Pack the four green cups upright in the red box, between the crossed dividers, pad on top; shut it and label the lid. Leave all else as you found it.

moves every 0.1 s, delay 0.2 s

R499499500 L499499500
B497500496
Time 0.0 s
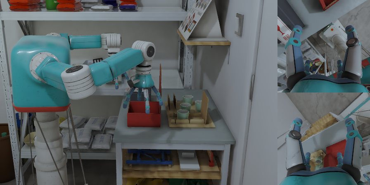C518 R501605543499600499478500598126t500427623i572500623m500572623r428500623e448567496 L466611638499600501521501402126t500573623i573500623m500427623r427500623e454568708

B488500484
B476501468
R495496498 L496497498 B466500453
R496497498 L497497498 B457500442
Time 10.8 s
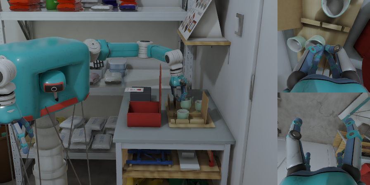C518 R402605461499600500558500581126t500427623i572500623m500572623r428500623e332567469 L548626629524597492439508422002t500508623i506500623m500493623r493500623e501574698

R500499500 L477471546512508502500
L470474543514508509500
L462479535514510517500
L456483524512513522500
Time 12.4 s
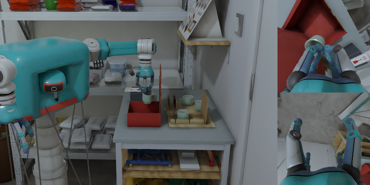C518 R402605461499600500558500581126t500427623i572500623m500572623r428500623e332567469 L505615609502600498400502501002t500508623i506500623m500493623r493500623e508574682

L504500484497499497500t499474479m498535467
L501499495m498535467
Lm498535467
Li467501468m498535467r536501467
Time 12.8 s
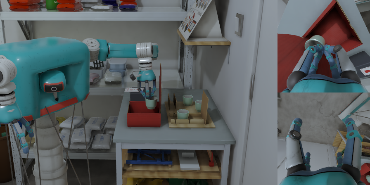C518 R402605461499600500558500581126t500427623i572500623m500572623r428500623e332567469 L507616600507600493400507500002t500508623i506500623m500493623r493500623e510577675

Li467501468m498535467r536501467
Li467501468m498535467r536501467
L501503500t499474480i467501468m498535467r536501467
L503512500499501500500t499474480i467501468m498535467r536501467
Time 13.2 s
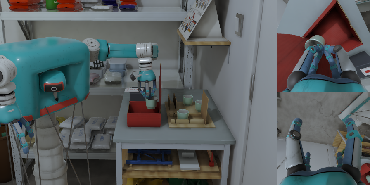C518 R402605461499600500558500581126t500427623i572500623m500572623r428500623e332567469 L507616601507600493400507500002t500508623i506500623m500493623r493500623e510577675

L503520499t499474479i467501468m498535467r536501467
L501526500500501500500t499474479i467501468m498535467r536501467
L500526500t499474479i467501468m498535467r536501467
L500522500t499474480i467501468m498535467r536501467
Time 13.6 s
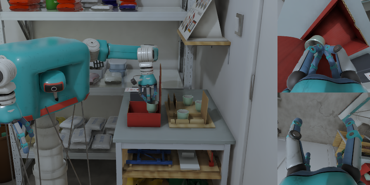C518 R402605461499600500558500581126t500427623i572500623m500572623r428500623e332567469 L508623600507599493400507501002t500508623i506500623m500493623r493500623e509579676

L500517500t499474480i467501468m498535467r536501467
L499513501t499474479i467501468m498535467r536501467
L499508501t500486491i480501486m498521486r521501486
Lt500500499i499500500m500501500r501500500
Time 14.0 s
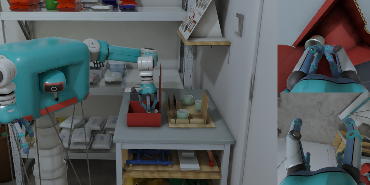C518 R402605461499600500558500581126t500427623i572500623m500572623r428500623e332567469 L508633600507600493400507501002t500508623i506500623m500493623r493500623e508585676

Lt500501500i501500500m500499500r499500500
Lt500501500i502500500m500498500r499500500
L500499500r500500499
Li500500499
